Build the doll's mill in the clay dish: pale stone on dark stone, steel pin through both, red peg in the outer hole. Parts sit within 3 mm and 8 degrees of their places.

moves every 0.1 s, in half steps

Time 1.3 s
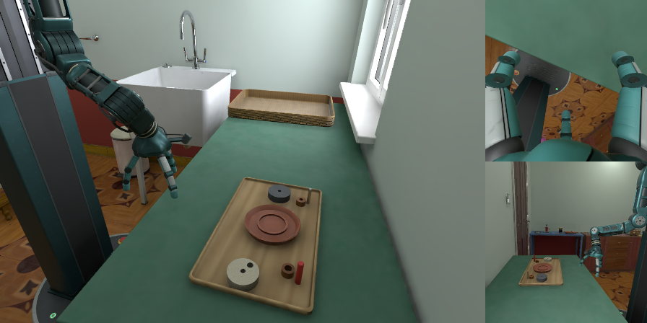C528 R447604412503600493471495404148t500416653i573542653m427542653e391522435

hold
R506494502t500506500i495497500m505497500
R514484508501502498500t500512500i490494500m510494500
R528468513503502492500t500511500i490494500m510494500
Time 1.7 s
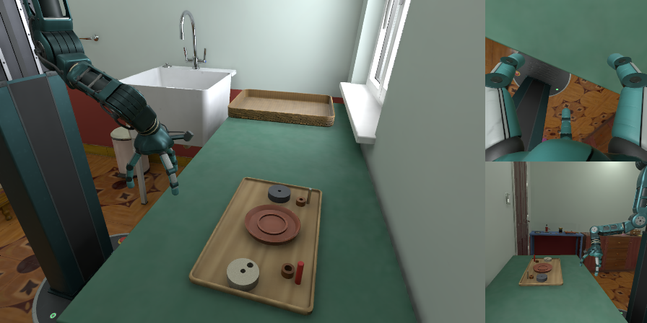C528 R450602413504600494470496405134t500425653i565538653m435538653e391522435

R540452523503504490500t500509500i491495500m509495500
R553438530505506486500t500506500i491495500m509495500
R562428534506508482500t500505500i491495500m509495500
R565424537509508479500t500505500i491495500m509495500
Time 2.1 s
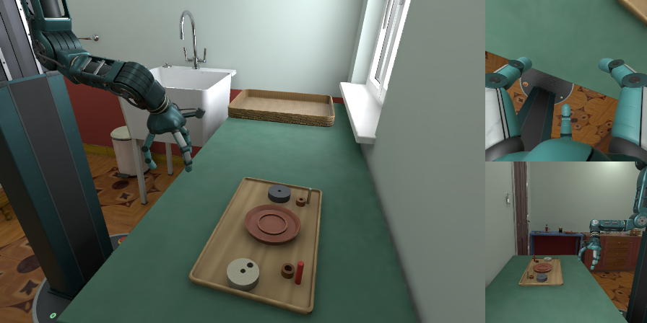C528 R462588419516599497466503406112t500433653i554531653m446531653e389522436

R567424538510510477500t500507500i491495500m509495500
R568424536509510474500t500508500i491495500m509495500
R568422536511510473500t500508500i490494500m510494500
R568422536511512473500t500508500i496498500m504498500
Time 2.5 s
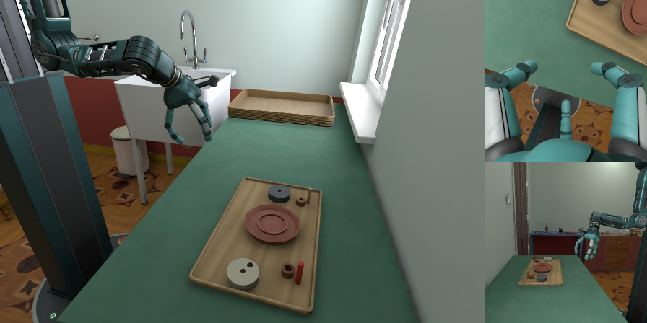C528 R477571427534594502460516410089t500443653i544525653m456525653e389522436

R566424535509512474500t500508500i496498500m504498500
R565422537509510474500t500508500i497498500m503498500
R567422538509510474500t500499500i499500500m501500500
R568424536509510474500t500509498i486492497m514492497
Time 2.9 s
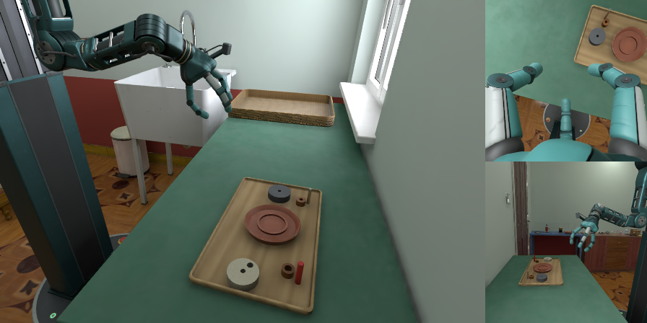C528 R492554436551586504457530415081t500449653i541524653m459524653e392522435

R568424536508510476500t500503500i498499500m502499500
R563428536507508480500t500504500
R557436531505506484500i505503501m495503501
R545450524504504488500
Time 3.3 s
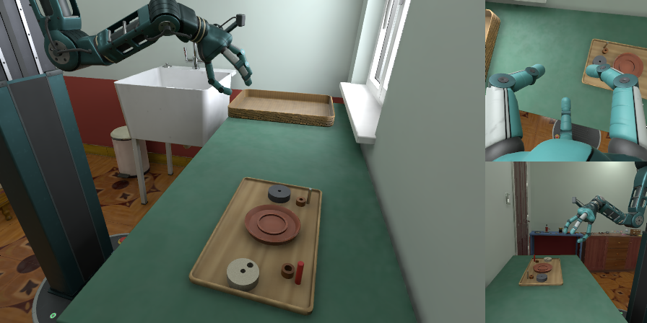C528 R505539443562578505457539419074t500454653i539522653m461522653e399521434

R529466517503502492500
R516480509
hold
hold
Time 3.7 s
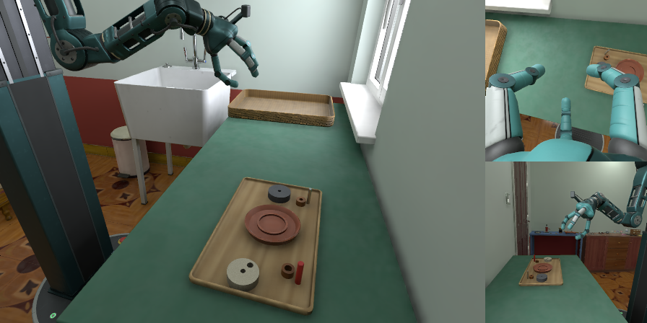C528 R508535445564577506457541419075t500454653i539523653m461523653e403521434

hold
hold
B501500498
B509500488
B523499470
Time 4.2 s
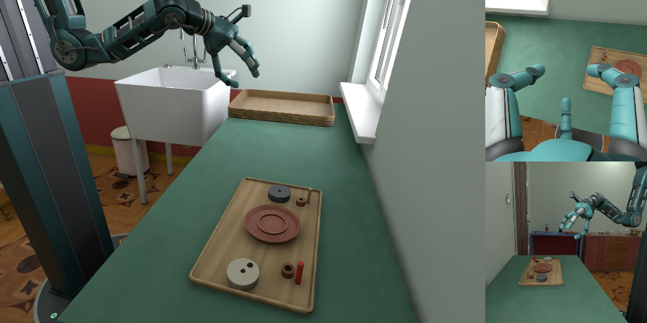C528 R510535441564577504456541420075t500454653i539523653m461523653e403521433

R505502496 B536499453
B542498445
R513506490 B542498445
R504502495500502500500 B535498454
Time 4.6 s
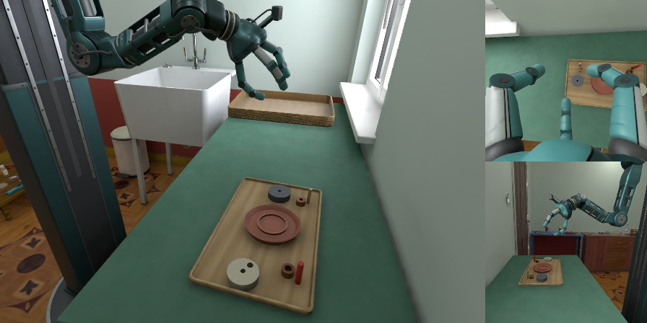C528 R527536411563577494443541429075t500454653i539523653m461523653e417521422

B521499473
hold
R486492512
hold
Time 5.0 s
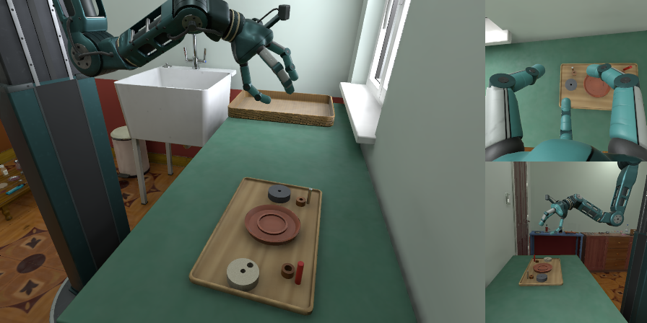C528 R527535407564577491441541431075t500454653i539523653m461523653e421521418

R500500503500498500500
hold
hold
hold
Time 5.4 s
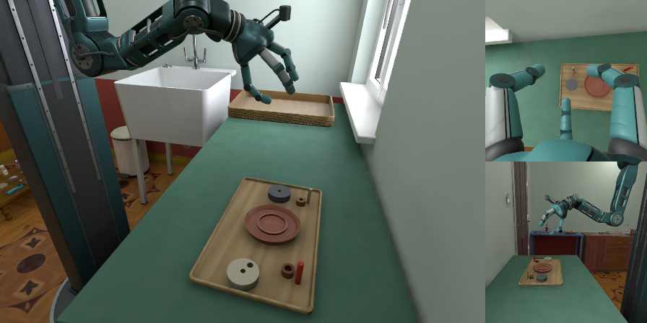C528 R528536406564577492441541430075t500454653i539523653m461523653e421521418

hold
hold
hold
hold
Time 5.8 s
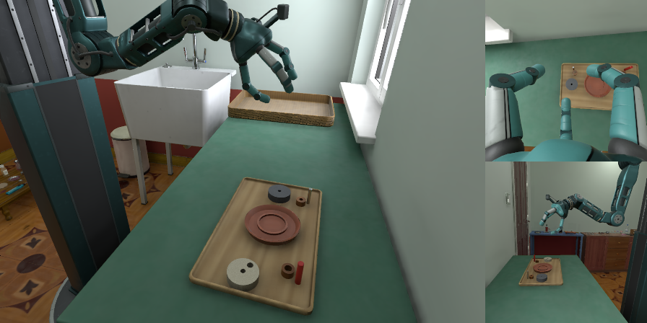C528 R527535407564577492442541430075t500454653i539523653m461523653e421521418

R502510497e500508500
R501522498e500522500
R499532502e500534500
R499540502e500540500
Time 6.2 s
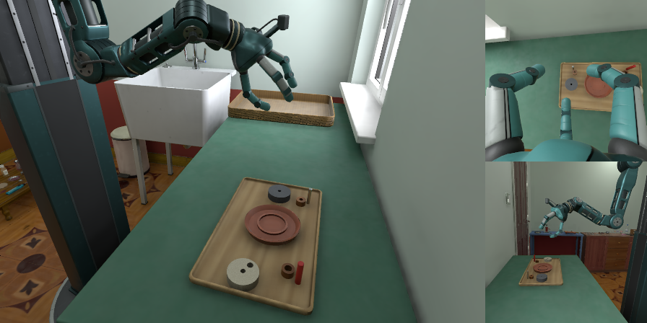C528 R527541407564577492442541430075t500454653i539523653m461523653e421525418

R500550500e497542500
R501550498e497542500
R500546500e497542500
R500542500e500542500
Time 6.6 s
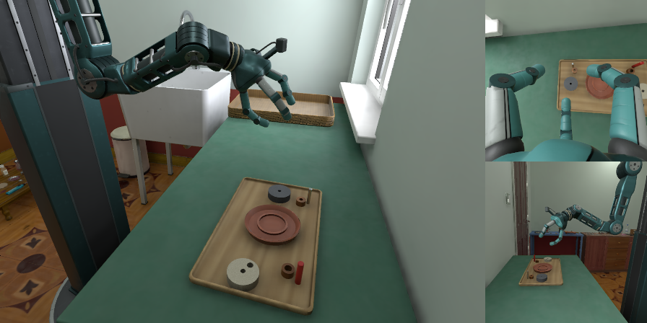C528 R527551407564577492441541430075t500454653i539523653m461523653e421534418

R500542500e500542500
R500538500e501542498
R500538500e500542500
R500540500e500542500
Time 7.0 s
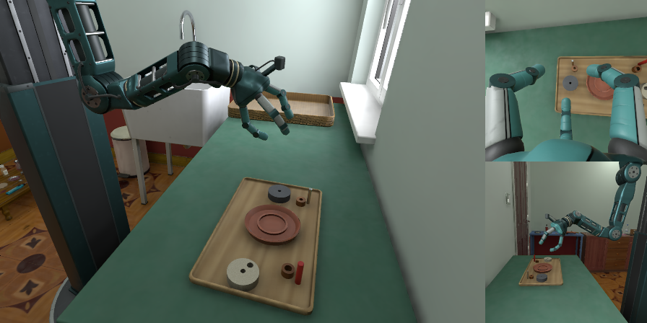C528 R527560407564577492442541430075t500454653i539523653m461523653e421543418

R500542500e500542500
R500542500e500542500
R500542500e500542500
R500542500e500542500
